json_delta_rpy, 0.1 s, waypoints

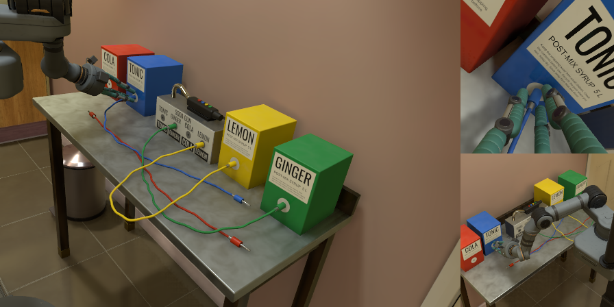R 624 308 66, 89 -2 -45, 45 -2 89, 27. Camera -81 -893 605, 65 59 -47, 72 -68 15

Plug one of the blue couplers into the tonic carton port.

{"arm": {"position": {"x": 0.7, "y": 0.2, "z": 0.3}, "rotation": {"roll": 0.0, "pitch": 0.3, "yaw": 0.2}, "grip": 0.23}}
